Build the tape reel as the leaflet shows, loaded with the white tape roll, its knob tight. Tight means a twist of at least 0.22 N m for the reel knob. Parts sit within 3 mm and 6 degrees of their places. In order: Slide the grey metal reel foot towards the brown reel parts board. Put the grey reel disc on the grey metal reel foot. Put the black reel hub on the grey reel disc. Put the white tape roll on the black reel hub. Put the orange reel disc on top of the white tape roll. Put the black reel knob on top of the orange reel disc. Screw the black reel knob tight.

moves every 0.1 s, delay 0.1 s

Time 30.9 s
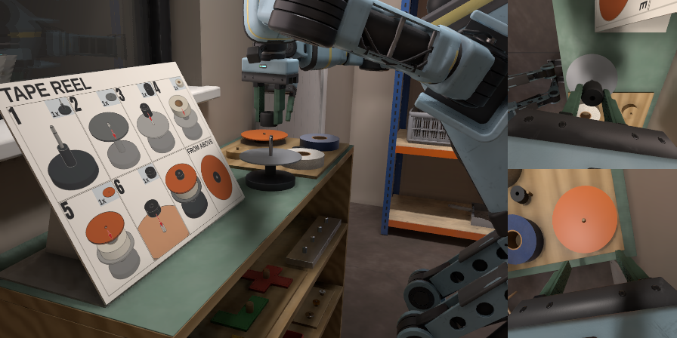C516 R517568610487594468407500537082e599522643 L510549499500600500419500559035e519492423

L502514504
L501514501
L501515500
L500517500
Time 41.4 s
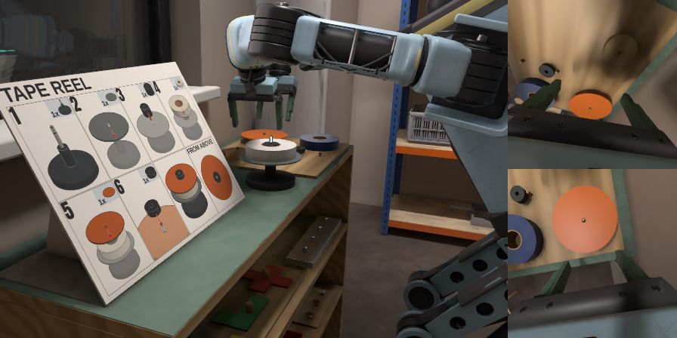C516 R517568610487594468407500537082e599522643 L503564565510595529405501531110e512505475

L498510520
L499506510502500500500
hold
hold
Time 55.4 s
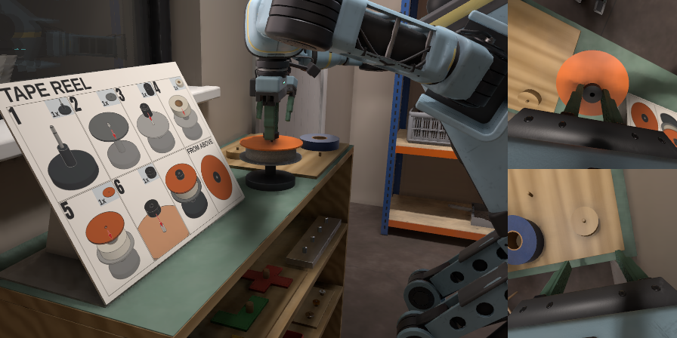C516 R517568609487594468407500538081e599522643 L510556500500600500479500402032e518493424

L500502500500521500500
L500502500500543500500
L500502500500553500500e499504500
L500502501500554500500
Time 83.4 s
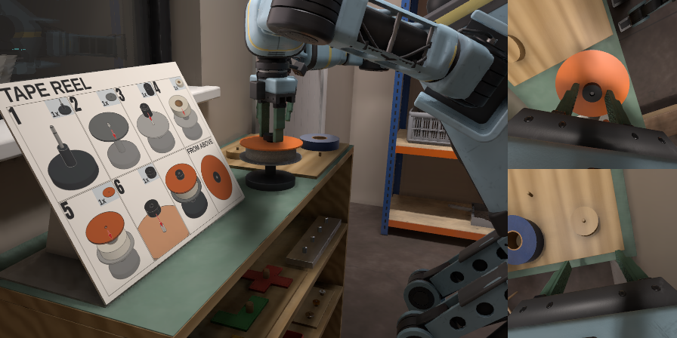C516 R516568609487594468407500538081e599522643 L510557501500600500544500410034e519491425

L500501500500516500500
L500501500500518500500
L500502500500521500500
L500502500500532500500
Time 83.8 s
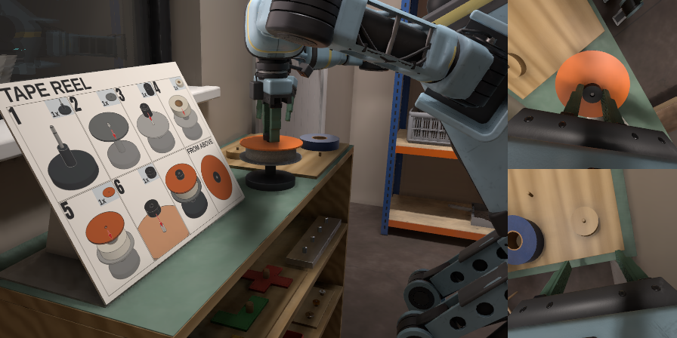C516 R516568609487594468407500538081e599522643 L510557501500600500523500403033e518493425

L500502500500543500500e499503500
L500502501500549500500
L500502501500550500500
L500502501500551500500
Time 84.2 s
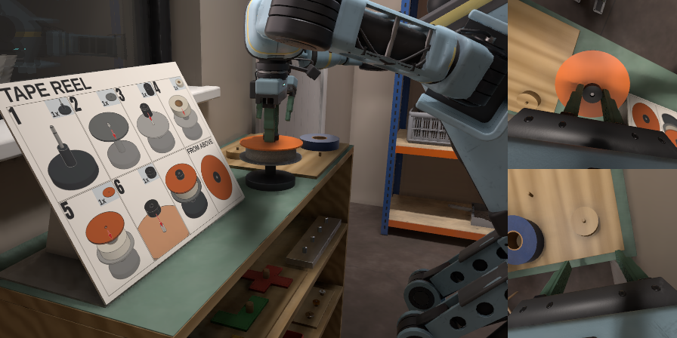C516 R516568609487594468407500538081e599522643 L510557500500600500460500408033e518495424

L500502501500551500500e499504500
L500502501500551500500
L500502501500550500500
L500502501500551500500e499504500
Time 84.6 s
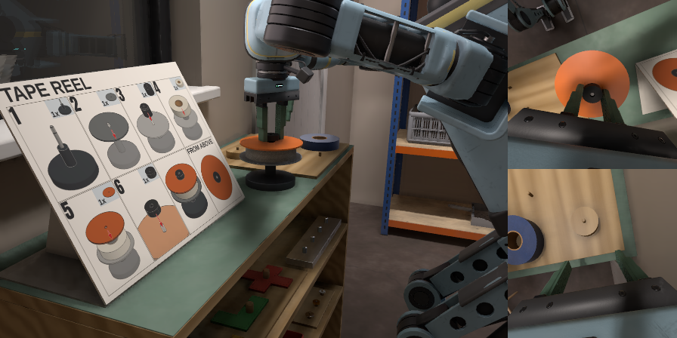C516 R516568609487594468407500538081e599522643 L510557500500600500405500469033e517497424

L500502501500551500500
L500502501500551500500
L500502501500551500500e499504501
L501502501500551500500
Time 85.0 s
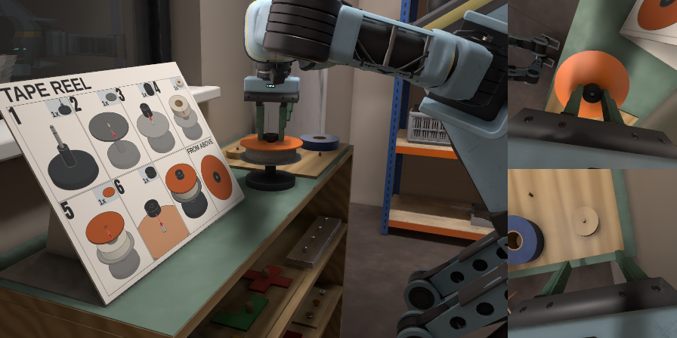C516 R516568609487594468407500538081e599522643 L510557500500600500406500533033e517498424

L501502501500551500500
L501502501500550499500e499503500
L501502501499551499500
L501502501499551500500
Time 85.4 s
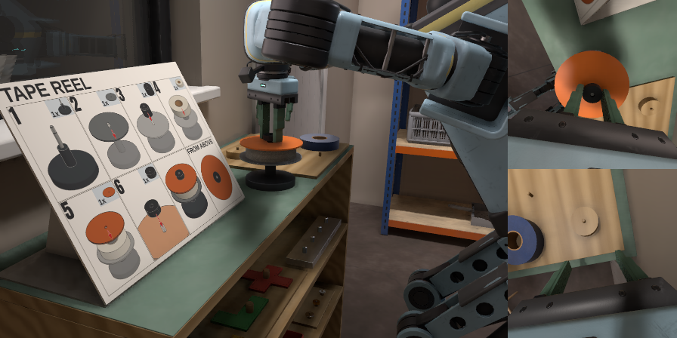C516 R516568609487594468407500538081e599522643 L510557500500600500462500593033e517500424

L501502501500551500500
L501501501500551499500e499504501
L501501501500548499500
L501501501500531500500
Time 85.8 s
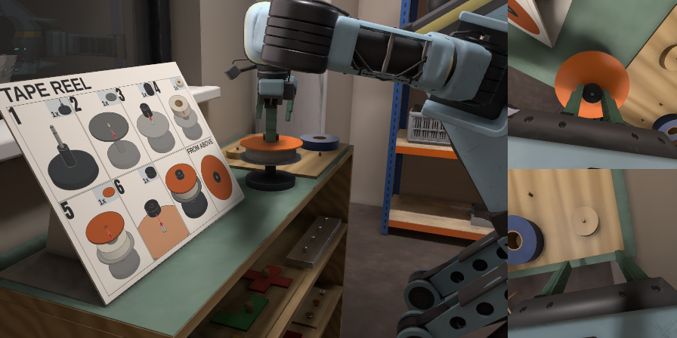C516 R516568609487594468407500538081e599522643 L510557500500600500525500597033e516502424

L500501501500513500500
hold
hold
L500501501500523500500e500499500
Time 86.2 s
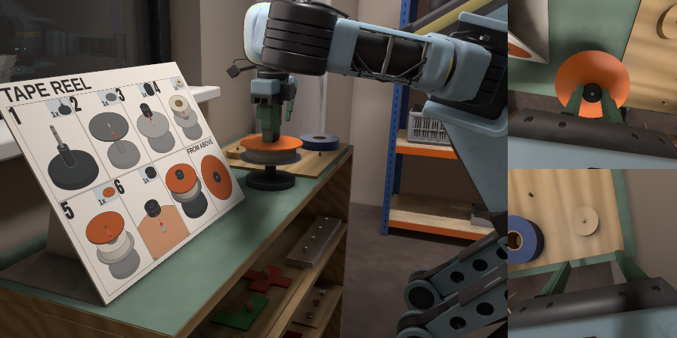C516 R516568609487594468407500538081e599522643 L510557500500600500543500590032e516502424

L500501501500542500500
L500501501500533500500
hold
hold
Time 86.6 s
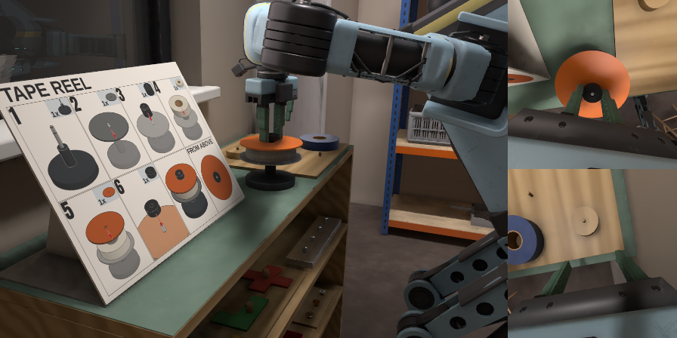C516 R516568609487594468407500538081e599522643 L510557501500600500575500567032e516503424

hold
L500501500500516500500
L500501500500528500500
L501501500500522500500
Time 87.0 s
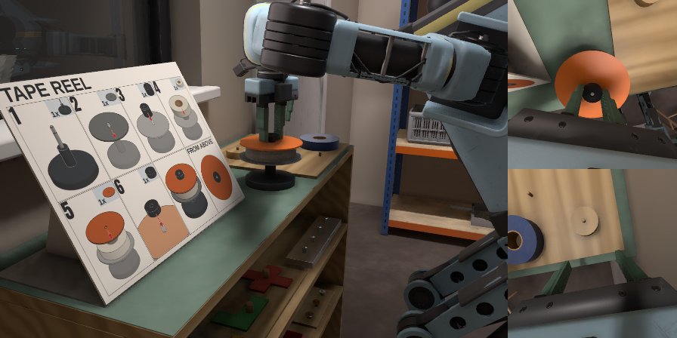C516 R516568609487594468407500538081e599522643 L510557501500600500583500555032e516504424

hold
hold
hold
L500501500500502500540
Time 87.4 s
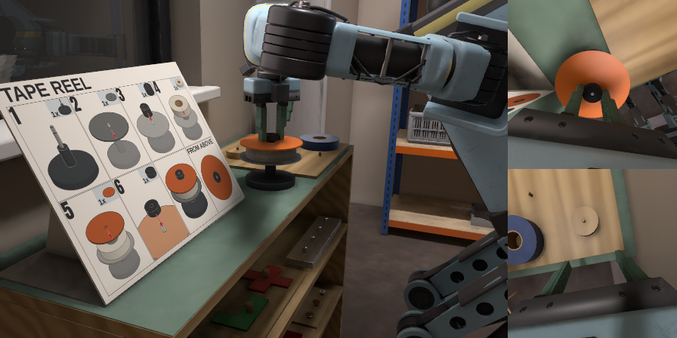C516 R516568609487594468407500538081e599522643 L510557501500600500589500545032e516504424

L500501500500502500540
L500501500500501500540
L500500500500500500532
hold
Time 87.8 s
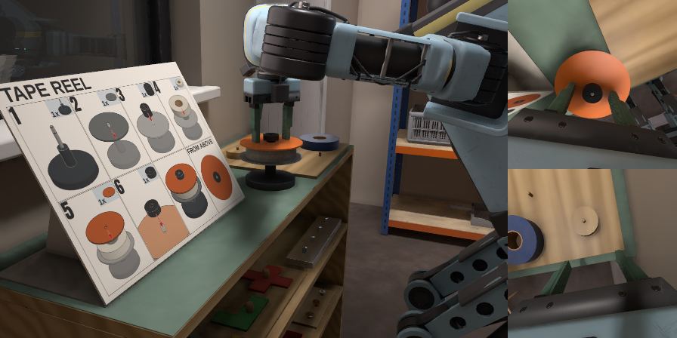C516 R516568609487594468407500538081e599522643 L510558501500600500590500544076e516504424

hold
L500494500
L500482500e502488501
L502472499
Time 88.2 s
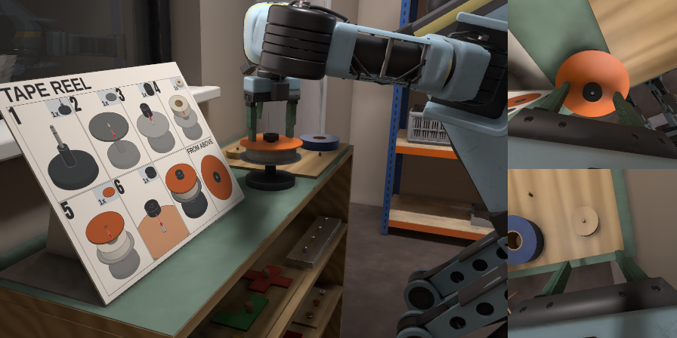C516 R516568609487594468407500538081e599522643 L510554501500600500590500544080e516502424

L505466498
L511464495
L519465492
L524467490
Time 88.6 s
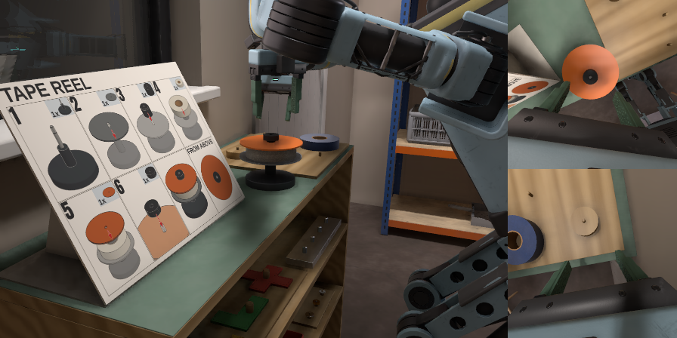C516 R516568609487594468407500538081e599522643 L515539499500600501590500544080e518496422

L523471491e508484494
L518477493e507485496
L513483495
L508490496
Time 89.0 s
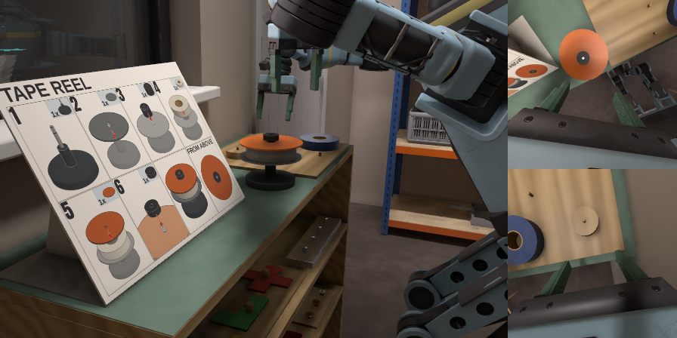C516 R516568609487594468407500538081e599522643 L523529495500600501590500544080e521490420

hold
L501499500
hold
hold
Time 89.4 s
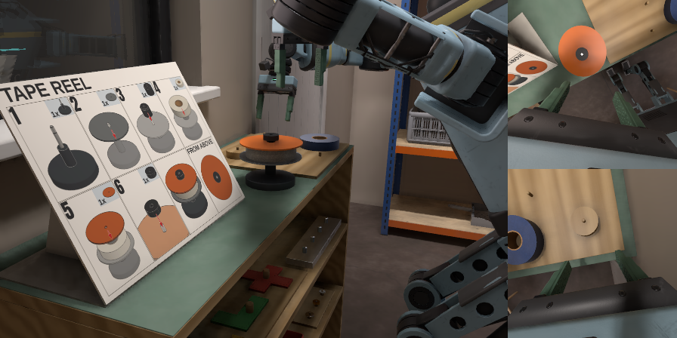C516 R516568609487594468407500538081e599522643 L524528495500600501590500544080e521490420

hold
hold
hold
hold
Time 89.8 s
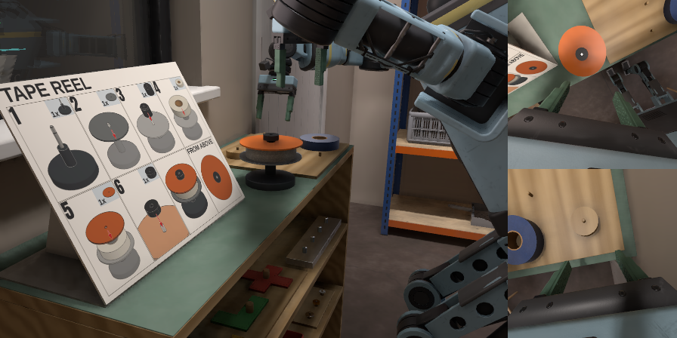C516 R516568609487594468407500538081e599522643 L524528495500600501590500544080e521490420

hold
hold
hold
hold
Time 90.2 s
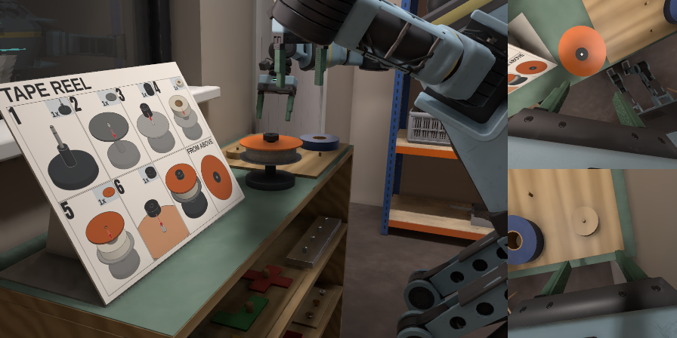C516 R516568609487594468407500538081e599522643 L524528495500600501590500544080e521490420

done
